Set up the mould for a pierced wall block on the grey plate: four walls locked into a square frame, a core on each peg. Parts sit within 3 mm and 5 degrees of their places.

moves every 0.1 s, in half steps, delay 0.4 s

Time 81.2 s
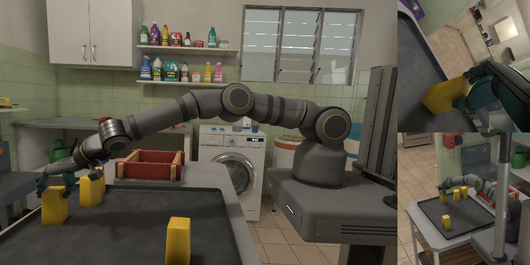C509 R412562381474594520404477483039t509522606i521574608m502573609e523501397

R502422502
R502428502
R502450502
hold
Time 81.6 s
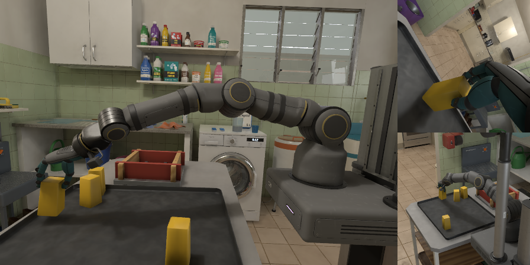C509 R412554381474594520404477483038t511522606i521573608m502572609e523498398

hold
hold
hold
R502480506
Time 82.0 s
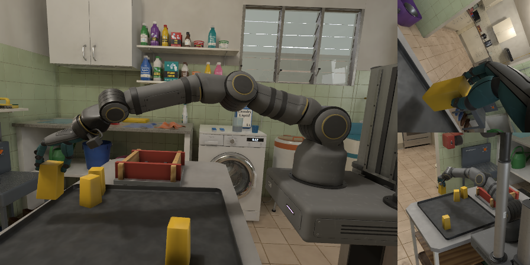C509 R412544381474594520404477483038t511522606i521573608m502572609e525493399

R504462514
R512448536
R521446562500502500500e520448548
R531458594500502498500
R539470620500504498500
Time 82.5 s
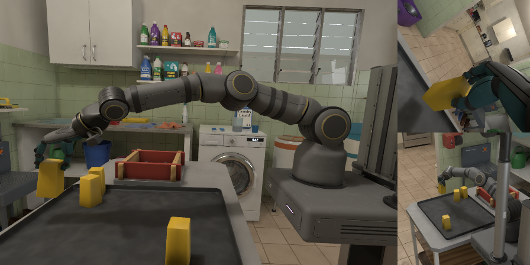C509 R412543381474594520404477483038t511522606i521573608m502572609e525493399

R545482640500504496500
R549490650500506496500
R551496656500508494500
R551498658502508494500
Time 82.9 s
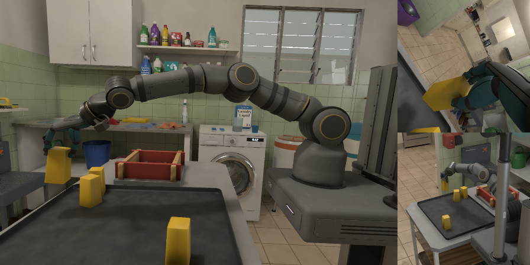C509 R415536389474594521404477484038t511522606i521573608m502572609e527486404

R551498658502508494500
R551498658502508494500
R551498658500508494500e543500578
R551498658500510494500e541510578
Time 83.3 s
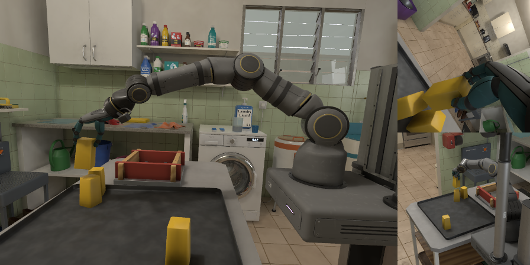C509 R422533410476595521403479487037t511522606i521573608m502572609e534478417

R551498658500510494500
R549498660500508494500
R549498658500508494500
R549502656500508496500
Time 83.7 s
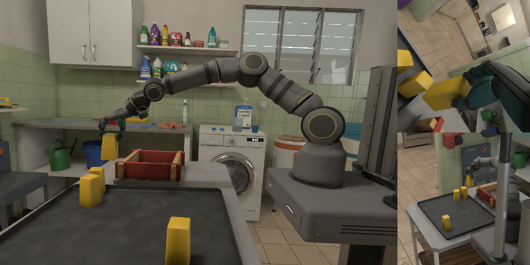C509 R428533432480595523402481490037t511522606i521573608m502572609e541475428

R547510648500506496500
R545522634502506496500
R535542606
R525558576
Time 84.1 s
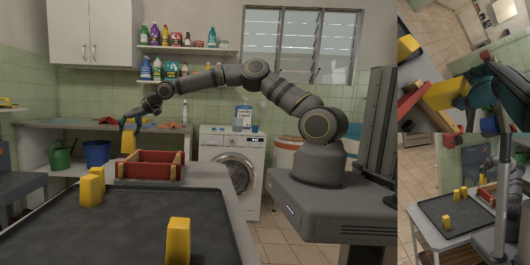C509 R437534459484596524401485495037t511522606i521573608m502572609e546478439

R514566544
R508562522500502500500
R504542508
hold
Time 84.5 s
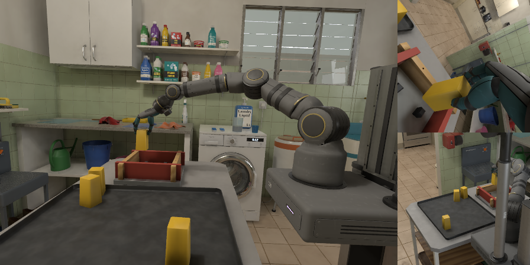C509 R444536481487596525401487498037t511522606i521573608m502572609e550484447

hold
hold
hold
hold
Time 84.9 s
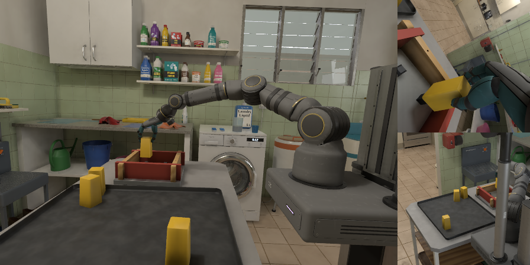C509 R446546486488596525401488499037t511522606i521573608m502572609e550489450

R500510498500498500500
R500522498
R500528498
R500526500
R500522500
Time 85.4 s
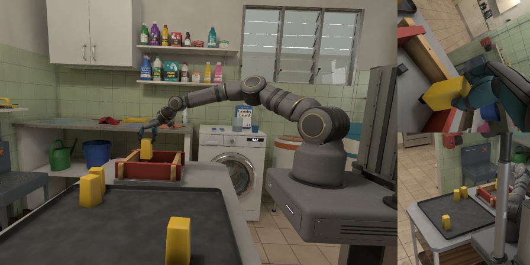C509 R446547486488596525401487499037t511522606i521573608m502572609e550489450

R500522500
R500524500
R500528500
R500526500
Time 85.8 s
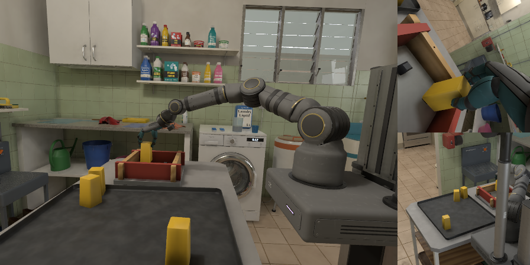C509 R446551486488596525401487499037t511522606i521573608m502572609e549491450

R500522500
R500514500
hold
hold
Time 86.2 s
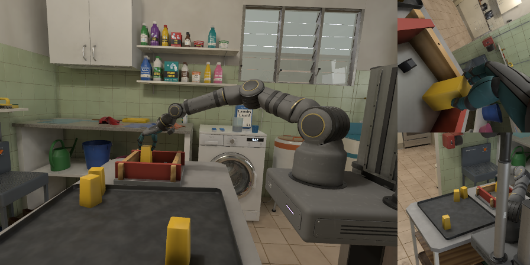C509 R446555486488596525401488499037t511522606i521573608m502572609e549493451

hold
hold
hold
Rt499491500i500503500m500508500
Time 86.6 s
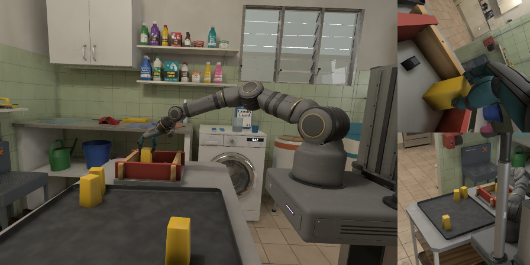C509 R446558486487596525401487498037t511523606i521573608m502572609e548494451

Rt498488500i500504500
Rt499488500i500505499m500508500
R500500500t499488499i500504499m500503499
Rt498490499i500503499m500499500
Rt498494499i501503499
hold
Ri502503499m500499500
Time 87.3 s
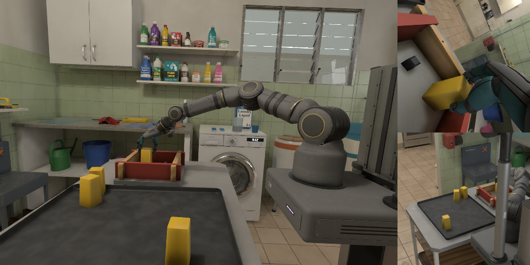C509 R446558486487596525401487499053t509513606i521578607m502580609e548494451

Rt500501500
hold
Ri500503499
Ri499504499
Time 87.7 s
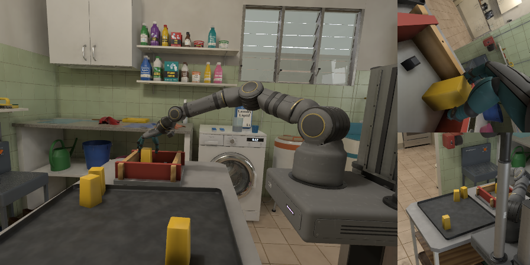C509 R446558486487596525401487499061t508505605i521578607m502579609e548494451

Ri498504499
hold
R500496500i499503499
R500476500i500503499
R498452496i501503499
R490428478500498500500i502503499e506470492
R480420452t501502500i500503500m500501499
R463434414500494502500t501503499i498504499m501503498
R449456380500490504500
R439478356498486508500t501502500i498503499
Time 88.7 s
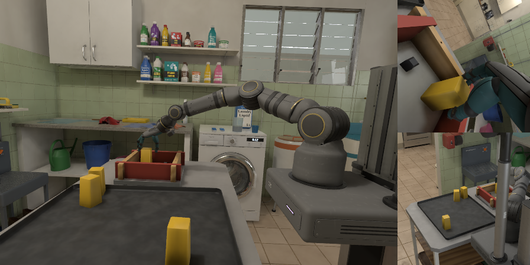C509 R446555486487596525401487499061t508505605i520579607m502578609e549493451

R435490347498482508500i499503499m501501499
R435496345498480510500i500503499m500500499
R435498345498480508500i500503499
R437500345498480510500m500499499
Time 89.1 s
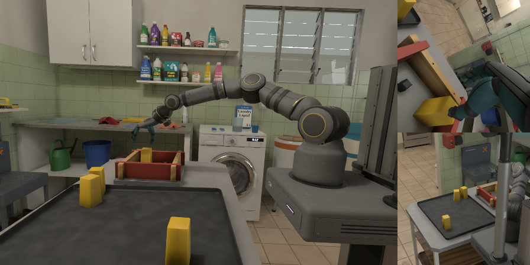C509 R442545476486596524401487496060t509508604i519582606m503580607e548487447

R437502351498482508500
R443508362498484508500
R449516382498488506500
R463532410500490504500
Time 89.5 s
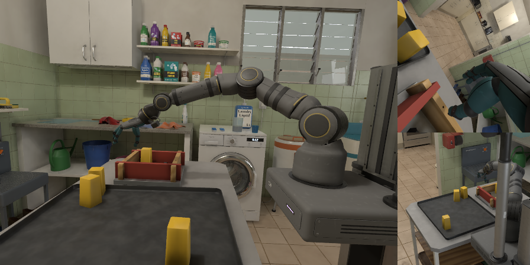C509 R433544455480595522402483488061t509509604i518585605m503581606e542484439

R475540438500494504500e474528474
R488534466500496502500e484522488
R494520484
hold
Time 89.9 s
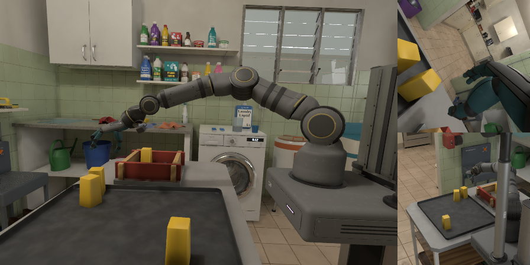C509 R422545431474595519405478479062t509509605i518586605m503580605e534486430

hold
hold
R500518500
R500536502
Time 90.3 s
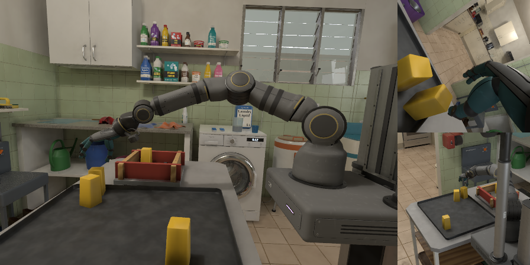C509 R419550423472594518406477476062t509509605i518586605m503580605e531489426

R500552500
R500554500
R500550500
R500540502
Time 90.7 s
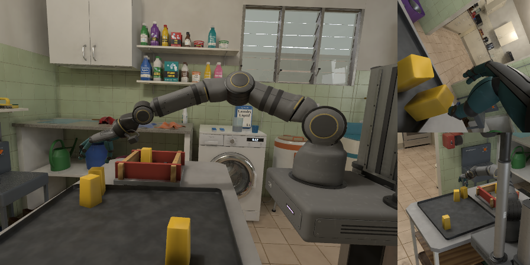C509 R419550422472594518406477476062t509509605i518586605m503580605e531490426

R502528502
hold
hold
hold
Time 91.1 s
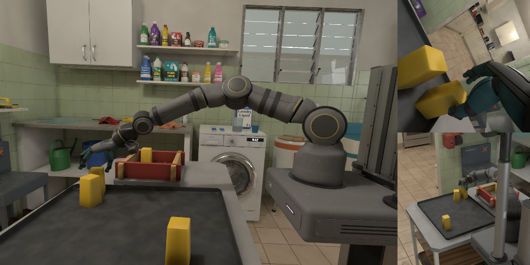C509 R419559422472594518406477476062t509509605i518586605m503580605e529493426

hold
Rt500504500m500494500
Rt501511500i500493502m500493500
Rt500510501i501492502m499497502
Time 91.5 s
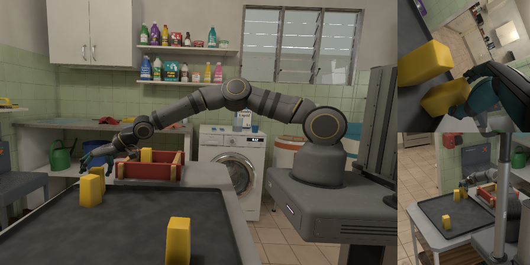C509 R419562423472594518406477476062t509509605i518586605m503580605e529494425

Rt500509500i503492502m499497502
Rt501510499i502492501m499497501
Rt502511499i501492501m499496501
Rt502511499i500492501m500496502
Rt503511498i500492500m500497501
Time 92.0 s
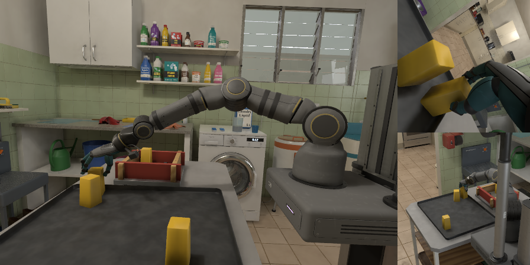C509 R419562423472594518406477476049t510516605i518581606m503574606e529494425

Rt503511498m500496501
Ri499493500m500494500
hold
Ri499495501
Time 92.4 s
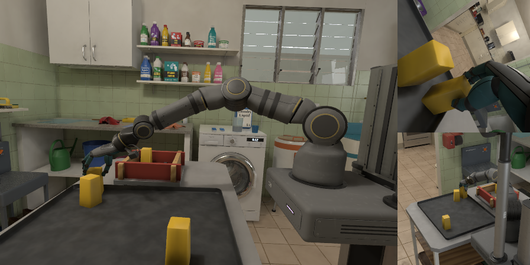C509 R419562423472594518406477476040t510522605i521575608m502573608e529494425

Rm500495500
hold
R500498500
R500486500
R500472500
R500452500
R500436500
R500420500
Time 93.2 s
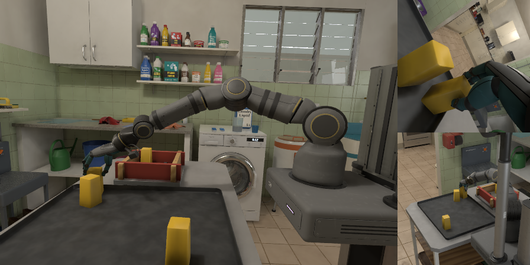C509 R419562423472594518406477476039t510522605i521574608m502572609e529494425

R500410502
R500410502
R502416500
R502442500
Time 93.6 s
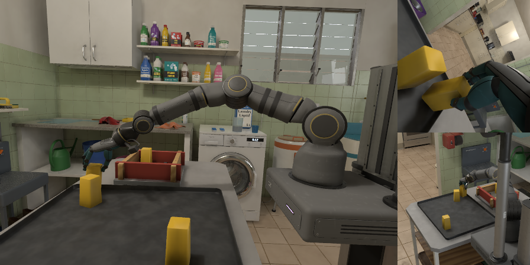C509 R419557422472594518406477476038t512522606i520573608m502571609e530492426

hold
R500486502
hold
R500496500
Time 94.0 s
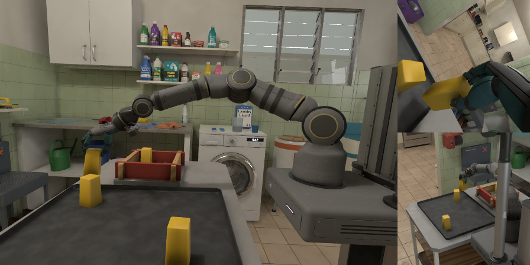C509 R419545422472594518406477476038t512522606i520573608m502571609e532487426

hold
R502496500
R504480504
R508464512
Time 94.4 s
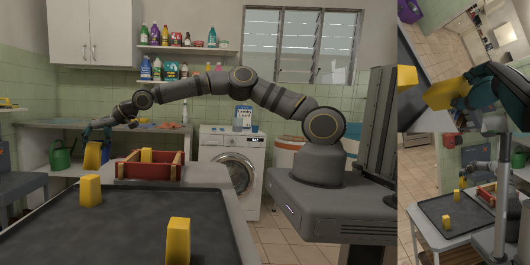C509 R419539423472594518406477476038t512522606i520573608m502571609e533486426

R522450530
R538450552500502498500
R559458578500504498500
R575472597502508496500e568456555
R587484613502510496500e576458559
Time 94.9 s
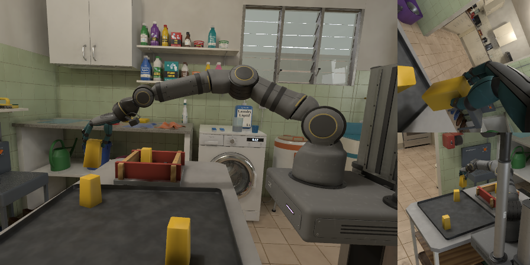C509 R419536423472594518406477476038t512522606i520573608m502571609e533485427

R595492623502512494500
R599496627502512492500
R599498627502514492500
R599498627502514492500
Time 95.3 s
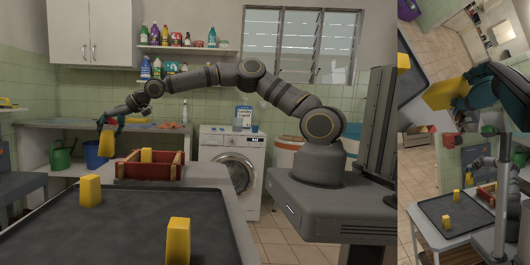C509 R426531433473594519405478477038t512522606i520573608m502571609e540479432

R599498627502514492500
R599500629502514492500
R597506627502514492500
R589522617500512492500
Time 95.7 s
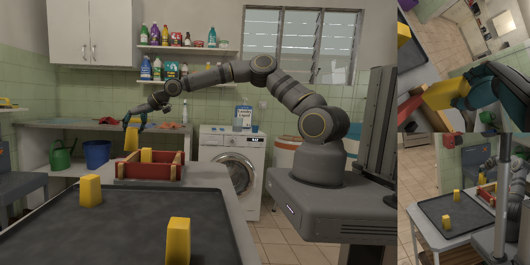C509 R443530454478595522403481484037t512522606i520573608m502571609e553473441

R579540601500510494500
R557562572500508496500
R534576542500506496500
R516576520
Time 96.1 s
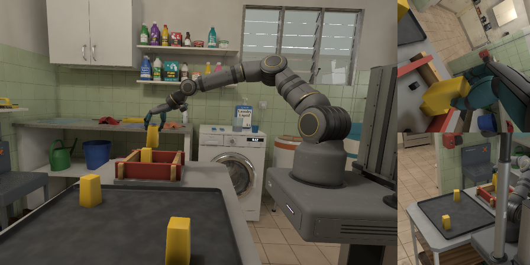C509 R458530474483595525402485491037t512522606i520573608m502571609e564471447

R504568506
R500544500
R500524500
hold
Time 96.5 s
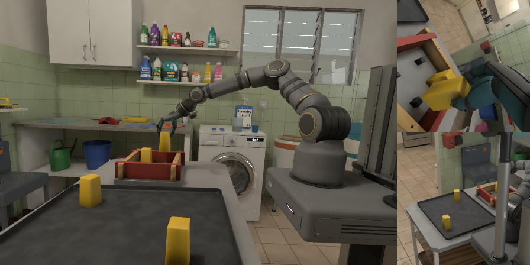C509 R467538485486596525401487495037t512522606i520573608m502571609e570474452

hold
hold
hold
R500510498
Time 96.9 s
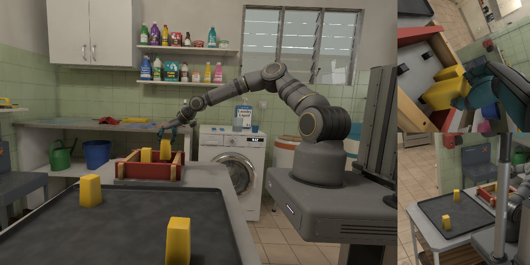C509 R467547486488596525401488496037t512522606i520573608m502571609e568477453

R500520498500502500500
R500526498
R498524500
R500524500
R500524500
R500526500
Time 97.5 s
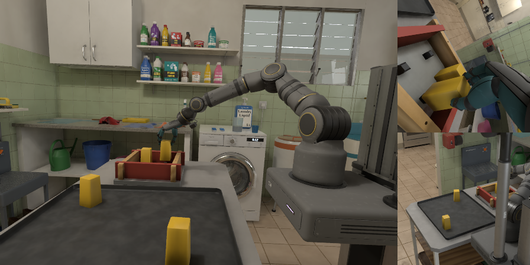C509 R468548486488596525401488496037t512522606i520573608m502571609e568477453

R500528498
R498526498
R500522500
R500514500
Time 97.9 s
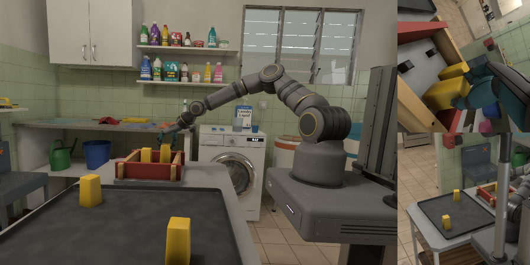C509 R467552486488596525401488497037t512522606i520573608m502571609e567478453

hold
hold
hold
hold
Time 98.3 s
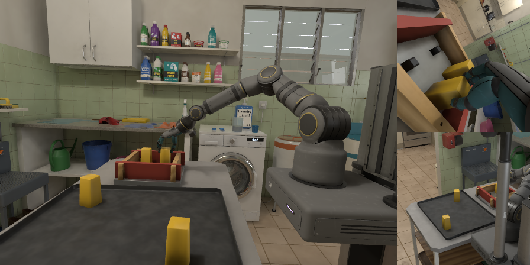C509 R467557486488596525401488497037t512522606i520573608m502571609e565480454

R500500500
hold
R498502500
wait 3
Rt498491500i500503500m500508500
Rt498488500i500507499
Rt499488500i499508499
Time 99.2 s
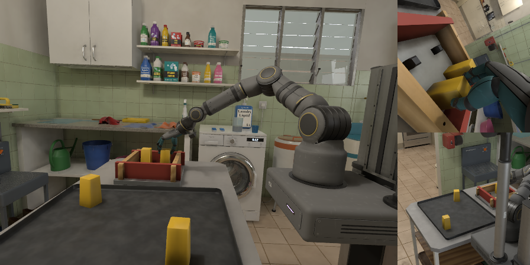C509 R467558486488596525401488497037t512522606i520573608m502571609e565480454

Rt499489499i499505499
R500500500i499503499m501503499
Rt499498499i499503499m501503498
Rt500501499i499503499m501503498
Ri499503499m501503499
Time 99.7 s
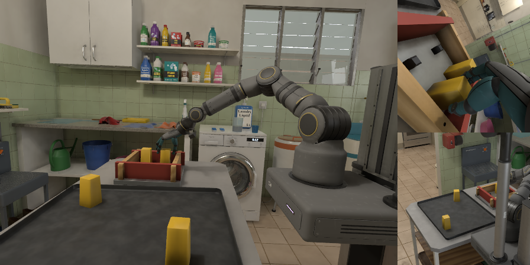C509 R467558486488596525401488497056t510511606i520580607m502579609e565480454

Rt500502500i499503499m500501499
Rt500501500i499502499m500500499
Ri500501500
Ri500499500m500499499
Ri500499500m500499499
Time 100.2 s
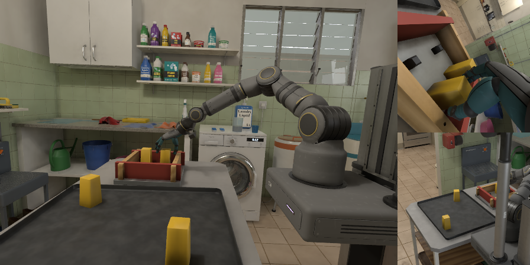C509 R467558486488596525401488497062t510508604i519583606m503582607e565480454

Ri500501499m500498499
R500496500i500499500
R500474500i500498500e510494500
R496448494i500497501e514484494
R484426472498502500500i500497500e506466478
R468418442496504500500e488452458
R443436400494508500500e457444434
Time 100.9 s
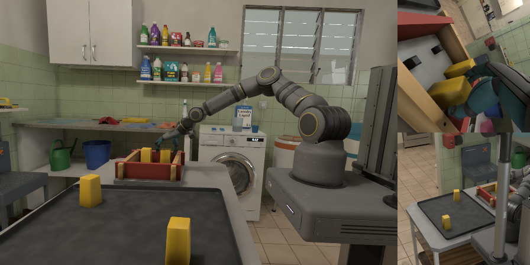C509 R467558486488596525401488497061t510509604i518585605m503580605e565480454

R427460369492514500500i500499500e433446415
R415482349488518500500e417456399
R411490341486520502500e411468391
R409494339484522504500e413482387
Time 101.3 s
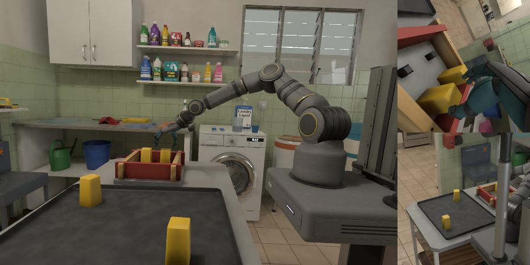C509 R466549483488596524401488498059t510509604i518581605m503580605e566476452

R409494337484524504500e419496389
R409496337484526506500
R409496337484526506500
R409498337484524506500
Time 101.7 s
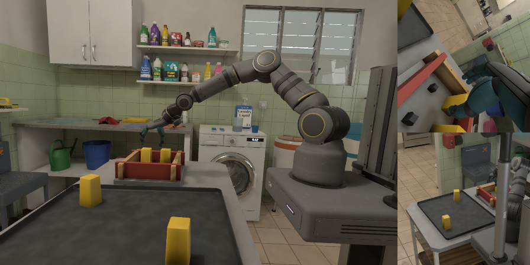C509 R454544462490597520401488506058t510509604i518580605m503580605e555469438

R411500341486522506500
R419506353488518506500
R429514371490514506500
R447528400494510504500
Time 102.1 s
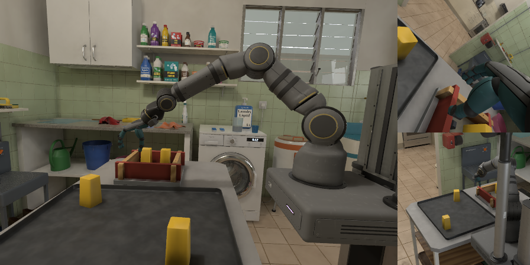C509 R440544437490599513403487520058t510509604i518580605m503580605e542469421

R463540430496508504500
R480536460
R490522482
hold
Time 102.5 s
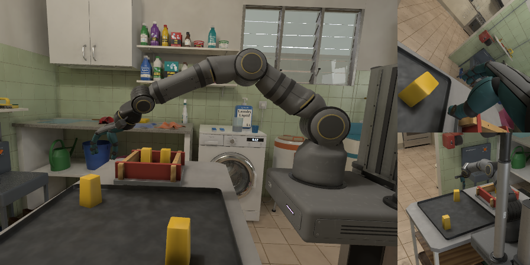C509 R428544416489599507406487530058t510509604i518580605m503580605e532477408

hold
hold
hold
hold
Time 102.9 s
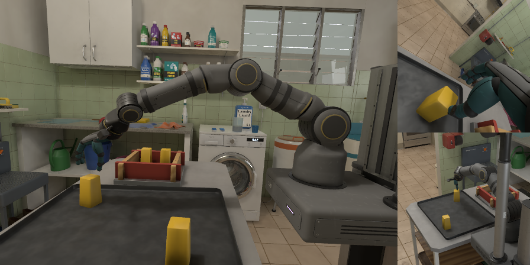C509 R422550404487599506407486535058t510509604i518580605m503580605e528484402

hold
R500498504
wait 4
R502518500
R502536500
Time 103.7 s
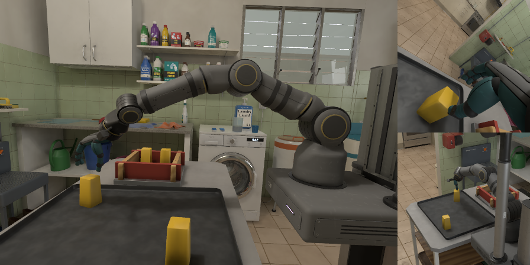C509 R422550404487599505407486535058t510509604i518580605m503580605e528484402

R502552500
R502556500
R502550500
R502542502
R500526502498500500500
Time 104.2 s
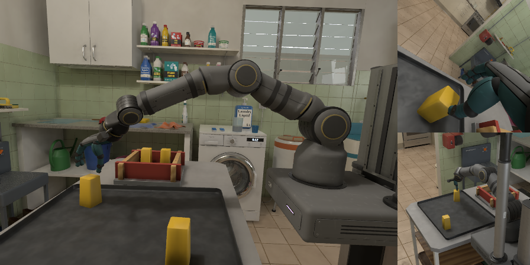C509 R422552404487599505407486535058t510509604i518580605m503580605e528485402

R500514502
hold
hold
hold
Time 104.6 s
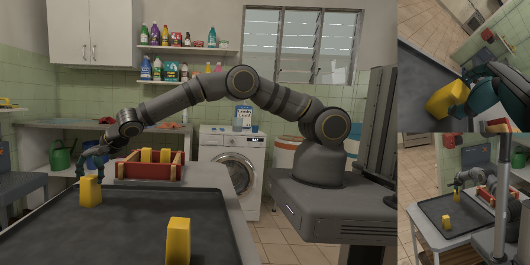C509 R422560404487599505407486535058t510509604i518580605m503580605e526488401

Rt501505500i500496500m500494500
Rt501511500i500492501m500493500
Rt500509501i502495501m499497502
Rt500508500i502497501m499497501
Rt501508500i502497501m499497501
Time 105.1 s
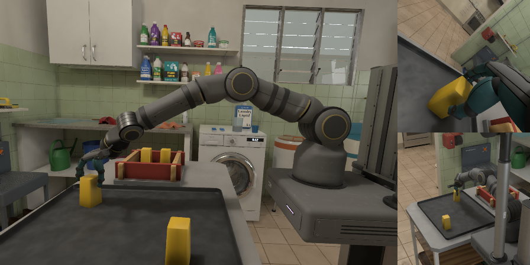C509 R422562404487599505407486535058t510509604i518580605m503580605e526489401

Rt501511499m500497501
Rt502511499i500497501m500497502
Rt501511498i500497501m500497501
Rt501511498m500497501
